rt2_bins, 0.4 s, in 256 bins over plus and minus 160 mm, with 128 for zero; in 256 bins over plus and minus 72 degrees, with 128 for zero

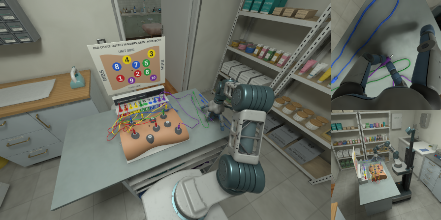R 417 -392 909, 0 0 -100, -2 100 0, 7, tips 0 -12 157, 112 0 148, 0 13 157, -112 0 148. Base. Camera 15 132 1567, 65 -27 -71, -38 -93 0

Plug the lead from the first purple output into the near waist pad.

0 84 157 145 128 120 127 255 128 128 128 128 128 128 128 128 128 128 128 128 128 128 128
